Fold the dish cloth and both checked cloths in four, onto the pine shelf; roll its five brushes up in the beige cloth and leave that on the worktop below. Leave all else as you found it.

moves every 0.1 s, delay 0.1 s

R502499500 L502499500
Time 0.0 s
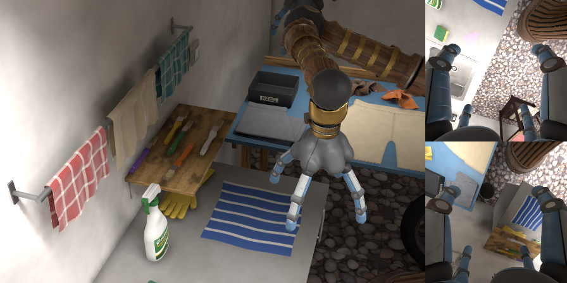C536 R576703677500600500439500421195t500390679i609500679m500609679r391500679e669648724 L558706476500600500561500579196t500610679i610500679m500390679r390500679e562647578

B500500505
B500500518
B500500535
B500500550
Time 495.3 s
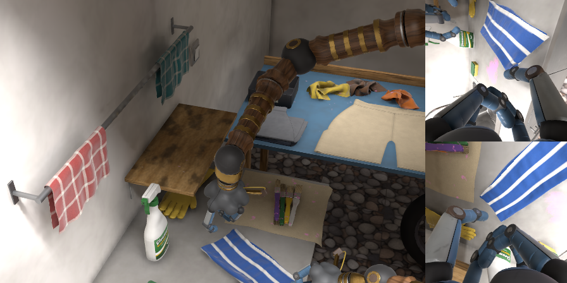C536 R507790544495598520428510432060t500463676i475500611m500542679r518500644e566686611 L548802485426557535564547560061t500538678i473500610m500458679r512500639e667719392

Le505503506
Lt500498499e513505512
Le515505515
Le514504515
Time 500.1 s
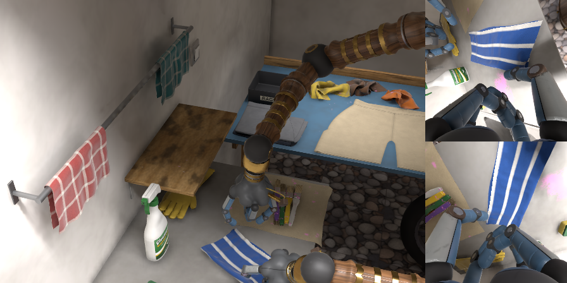C536 R526797548491600499401491490060t500463676i475500611m500542679r518500644e587703634 L533799495463576554591542503059t500537675i473500610m500458679r512500639e661747438

R512506499495514502500e518515507 L489499511494513496500
R511507498495515502500e518515506 L489499511494514496500
R510507497494515503500e520517504 L489500511494514496500
R509507497494514503500 L489501511495513497500
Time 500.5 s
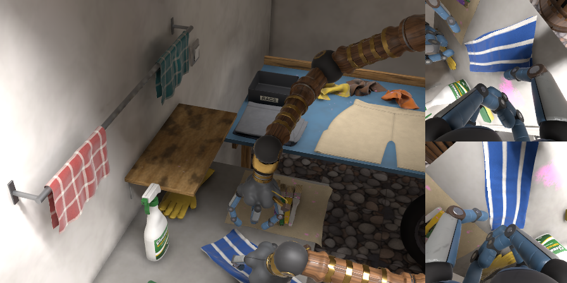C536 R529799548487599494401488511060t500463676i475500611m500542679r518500644e596710637 L529800499477581554591537483059t500537675i473500610m500458679r512500639e645752444

R509506496495514502500 L490503512495512497500
R508506495495514502500 L491504513494512496500
R507507494495514503500 L491505513494512496500
R507508493495513503500 L492506513495512497500
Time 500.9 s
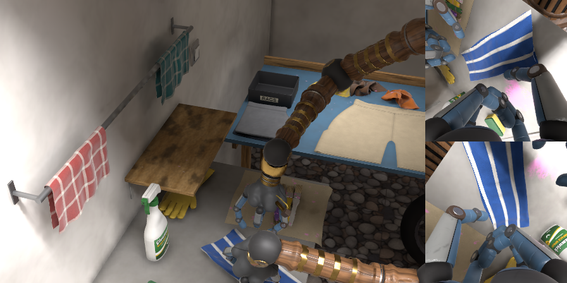C536 R533802546482598489407486534060t500463676i475500611m500542679r518500644e606718638 L524801505491586551588531463059t500537675i473500610m500458679r512500639e630755453

R506508493495512502500 L493507513495512497500
R506507493496512502500e515514494 L493507513495511497500
R505507492496512502500e514513493 L494507512495510497500
R504506492496511502500 L494508511496510498500
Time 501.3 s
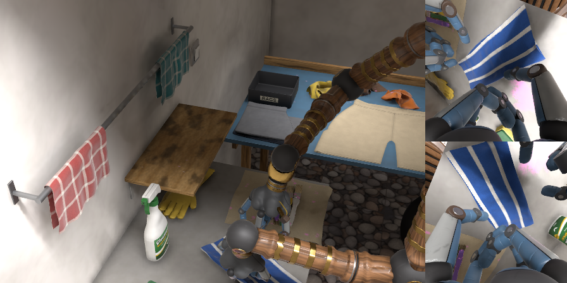C536 R535806542476596486417487555060t500463676i475500611m500542679r518500644e614726635 L520805511506590544579522443059t500537675i473500610m500458679r512500639e618755464

R503506492496510502500 L495508511496509498500
R503505492497509502500 L496507511496508498500
R503505493497508502500 L496506510496508498500
R503505493497508502500 L496506509497507498500
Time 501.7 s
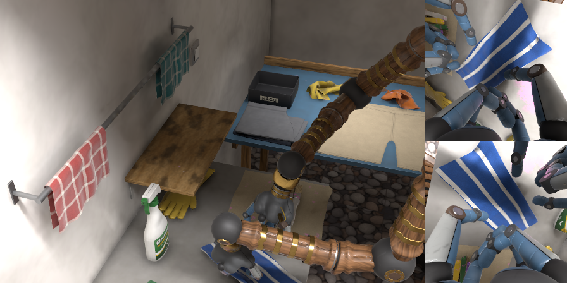C536 R536809539471594485428489568060t500463676i475500611m500542679r518500644e620732631 L518809516515592537571516431059t500537675i473500610m500458679r512500639e610754472

R502504494498507502500 L497505509497506499500
R502504495498506502500 L498504507497506499500
R502502497498504501500 L499502504
hold
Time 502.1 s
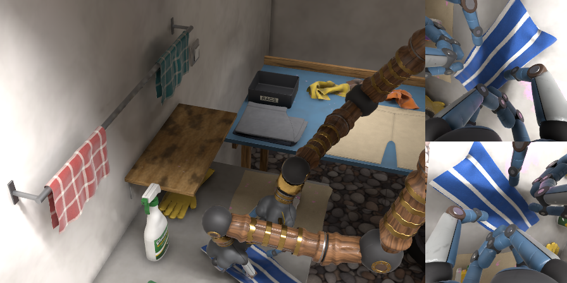C536 R536811536467593484435490575060t500463676i475500611m500542679r518500644e625737627 L517811519521593532564511424059t500537675i473500610m500458679r512500639e604753477

hold
R501500499
hold
hold
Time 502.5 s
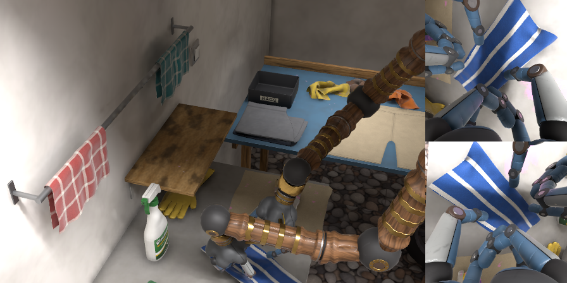C536 R536812536466593484437490577060t500463676i475500611m500542679r518500644e626737627 L516812520522593530563510423059t500537675i473500610m500458679r512500639e603752478

R502506500 L502506499
R502512500501500500500e498500498 L502513499
R502514499e498500498 L502515498
R502514499 L502514498500499501500
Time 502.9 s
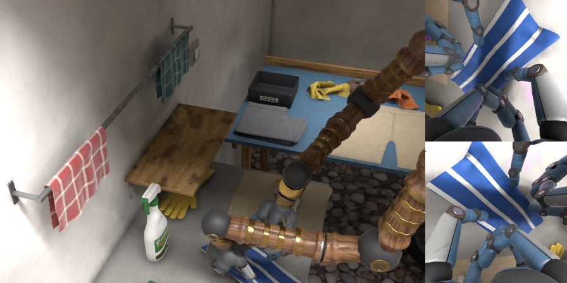C536 R536815536467593485437490577060t500463676i475500611m500542679r518500644e626737626 L516815519522593530563510423059t500537675i473500610m500458679r512500639e604753477

R503514499500499501500 L503514498
R503512499 L502513499
R502507500 L502507499
R501502500
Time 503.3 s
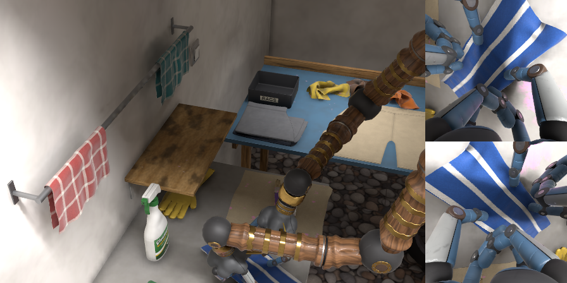C536 R537821535466593485436489576060t500463676i475500611m500542679r518500644e627738625 L517821519521593531564511424059t500537675i473500610m500458679r512500639e604753476

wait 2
L501500500t500501501
R501500499 L501501500
R501501499 L501502501t500501500
L502503501t500499498
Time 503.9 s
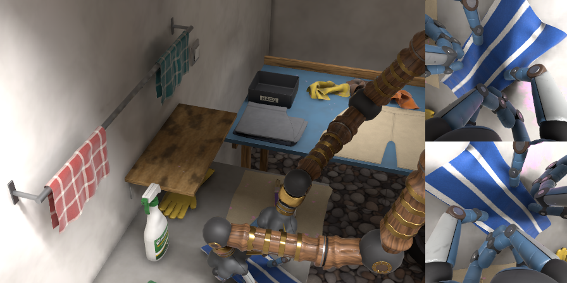C536 R537822535466593484436489576059t500464676i475500611m500542679r518500644e627738625 L517822518521593530564510424059t500536675i473500610m500458679r512500639e605753476

R500501500501500500500t500499500 Lt500498497
Lt500498497
Rt500500498 Lt500500499
Rt500501497 L501501500t500501501
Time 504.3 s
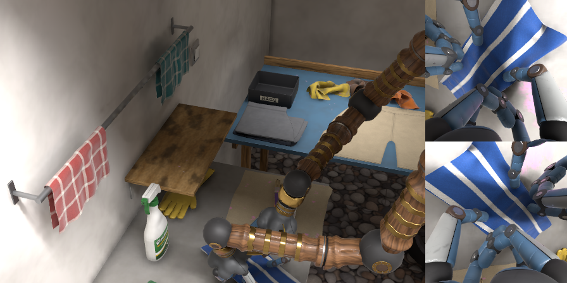C536 R537822535466593485436489576059t500464675i475500611m500542679r518500644e627739624 L517823519521593530564510424056t500533671i473500610m500458679r512500639e605753476

R501501500 L501501501t500499498
R501501500t500500501 Lt500501498
Rt500498503 L502501500m499499500
R500500500 L502502500t500500498
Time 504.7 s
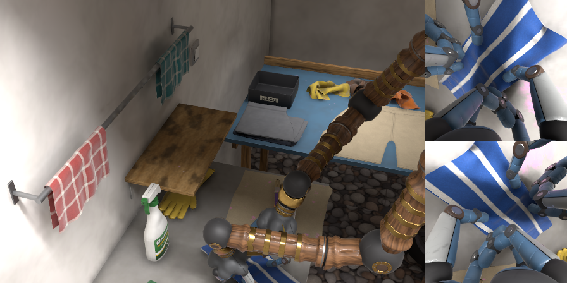C536 R537822535466593485436489576057t500465672i475500611m500542679r518500644e627739624 L517823519521593531564511424055t500533670i473500610m500458679r512500639e605753476

R500501500t500497503 Lm498498501
Rt500498502 Lt500498498
Rt500498501 Lt500498497m498497502
Rt500498500
Rt500498498 Lt500498497m499498502
Rt500499498 Lt500497497
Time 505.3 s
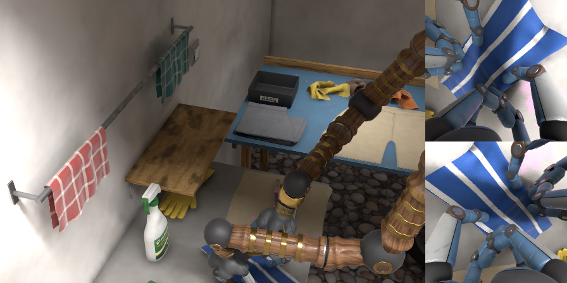C536 R537822535466593485436489576057t500465674i475500611m500542679r518500644e627739624 L517823519520593531564512424054t500532666i473500610m500458678r512500639e605753476

R501501500500500500500 Lm499497502
R501502500499500499500t500499502 L502503500500500500500
R500502500498500499500t500498504 Lm498495502
R500502501498500498500 L502503500501500501500m498494503
